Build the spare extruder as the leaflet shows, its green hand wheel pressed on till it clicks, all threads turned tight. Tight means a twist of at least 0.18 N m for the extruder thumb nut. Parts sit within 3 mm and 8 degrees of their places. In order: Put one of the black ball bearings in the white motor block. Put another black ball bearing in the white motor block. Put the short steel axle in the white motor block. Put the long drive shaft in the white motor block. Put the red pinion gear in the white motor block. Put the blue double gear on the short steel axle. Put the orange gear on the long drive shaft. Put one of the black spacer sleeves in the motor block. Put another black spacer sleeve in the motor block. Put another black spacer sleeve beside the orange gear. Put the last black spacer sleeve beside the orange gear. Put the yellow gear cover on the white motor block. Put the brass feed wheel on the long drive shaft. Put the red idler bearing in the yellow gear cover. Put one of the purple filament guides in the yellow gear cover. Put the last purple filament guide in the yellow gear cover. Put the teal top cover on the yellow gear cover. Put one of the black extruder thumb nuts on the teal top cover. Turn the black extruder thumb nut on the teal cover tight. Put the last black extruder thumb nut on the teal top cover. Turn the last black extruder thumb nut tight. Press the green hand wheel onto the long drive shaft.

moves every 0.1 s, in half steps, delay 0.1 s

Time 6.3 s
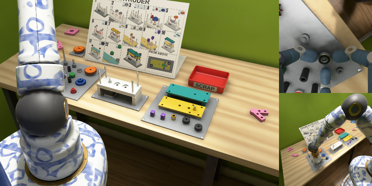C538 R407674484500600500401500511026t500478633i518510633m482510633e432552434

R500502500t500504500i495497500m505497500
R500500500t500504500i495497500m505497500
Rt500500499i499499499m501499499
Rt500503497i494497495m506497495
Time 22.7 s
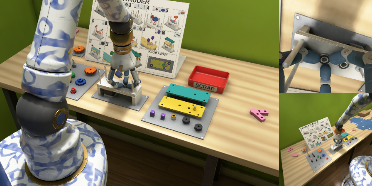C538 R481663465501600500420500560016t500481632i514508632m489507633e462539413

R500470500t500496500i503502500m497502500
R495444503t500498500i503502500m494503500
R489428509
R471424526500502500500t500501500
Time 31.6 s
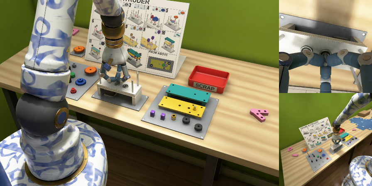C538 R473659468499600499427500568002t500490631i508505632m493504632e458538413

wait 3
R500502500t500508495i488493491m512494491
R500504500t500501499i499499499m501499499
Rt500499500i501500500m499500500
R500502500t500498500i501501500m499501500
R500488500t500498500i502501500m498501500
R500472500t500497500i502501500m498501500
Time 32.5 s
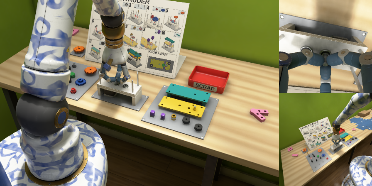C538 R473659468499600499427500568005t500489632i510506632m492505632e458538413

R500458500t500491501i507504500m491505500
R498450501500502500500i508504500m491505500
R489434509500506500500
R474422522501512502500
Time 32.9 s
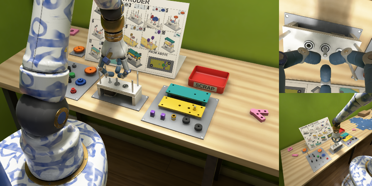C538 R473652468499600499427500568019t500481632i515509632m486508632e457535409

R449434544501518502500i501501501
R430456562498522501500
R419482576498524501500
R414498579500524500500
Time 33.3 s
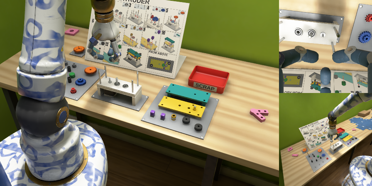C538 R464639476499600500436500576026t500479633i518510633m482510632e452534407

R416512578502524499500
R416518578502524499500
R417522577503524501500
R416524575501524502500
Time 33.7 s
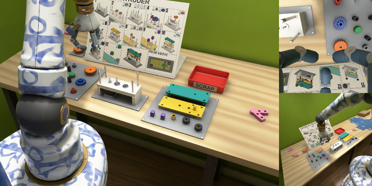C538 R447640493500600499450501587026t500479633i518511633m482511632e447540420

R417526577501524502500
R417528577503524501500
R417530577503524501500
R420528573503522501500
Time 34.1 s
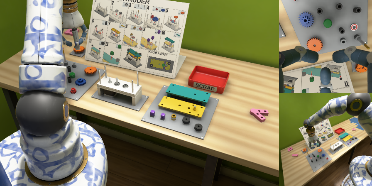C538 R429645508500600499466501594026t500479633i518511633m482511632e440551434

R431530564503518501500
R446532550503512501500
R469534530
R489534513503502501500
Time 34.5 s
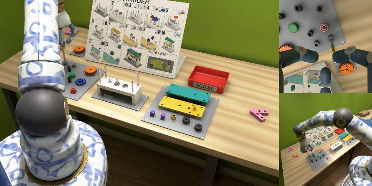C538 R415651521500600500478501598026t500479633i518511633m482511632e431565445

R501530502
R503528501500500500500
R501520502
R501512502
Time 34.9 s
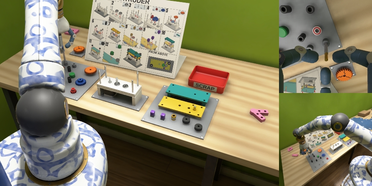C538 R413658523500600500479500598026t500479633i518511633m482511632e430569447

hold
hold
hold
R500508500t500503500i497498500m502499500
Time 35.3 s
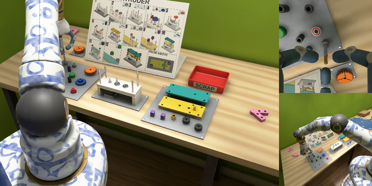C538 R413660523500600500479500598026t500479633i518511633m482511632e430570448

R500516500t500506500i495497500m504498500
R498522501
R498520501t500504500i495497500m504497500
R498514501t500504500i495497500m504497500
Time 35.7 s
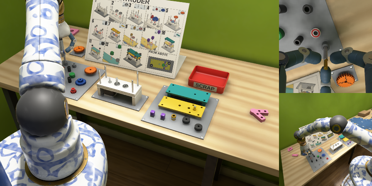C538 R413663523500600500479500598017t500484633i514508633m485509632e430571448

R500510500t500504500i495497500m504497500
Rt500504500i495497500m504498500
Rt500505500i495497500m504498500
Rt500505500i495497500m504498500
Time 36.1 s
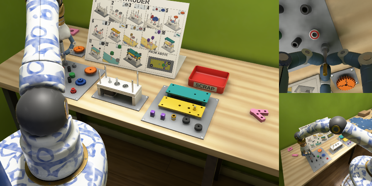C538 R413665523500600500479500598006t500489633i509505633m489506633e430572449

Rt500502498i496498497m503498498
Rt500508493i488493489m511493490
Rt500513488i482489480m518489482
Rt500515488i480488480m520489481
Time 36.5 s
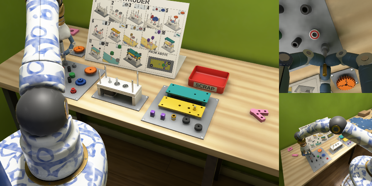C538 R413665523500600500479500598002t500490632i507504632m491505632e430572449

Ri481489481
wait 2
R500486500
R500472500
R501458497
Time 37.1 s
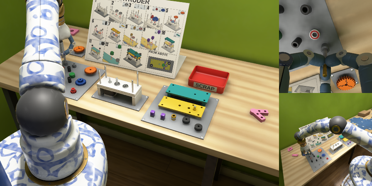C538 R413664523500600500479500598002t500491632i507504632m491505632e430572449

R502448496t500513490i483489483m518490484
R513430487t500510492i485491486m515491487
R528418477t500510493i486491488m514492489
R548424455
